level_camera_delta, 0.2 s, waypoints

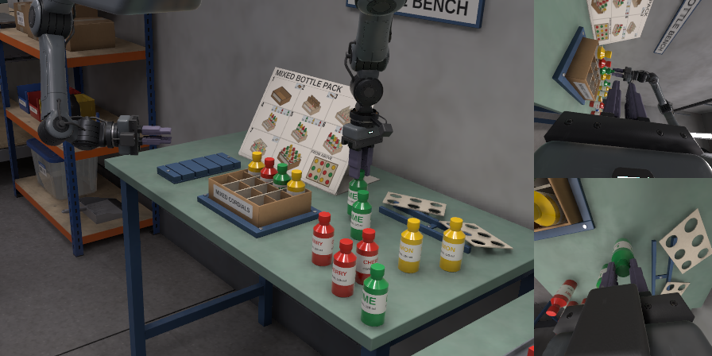R 243 574 1505, 0 100 -1, 79 0 62, 25. L -248 535 1630, 100 0 5, 0 -100 0, 14. Base. Camera 704, 1 37 93, 100 -3 0

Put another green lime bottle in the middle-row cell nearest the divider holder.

R500457500500500500490 L501500500 B500500500
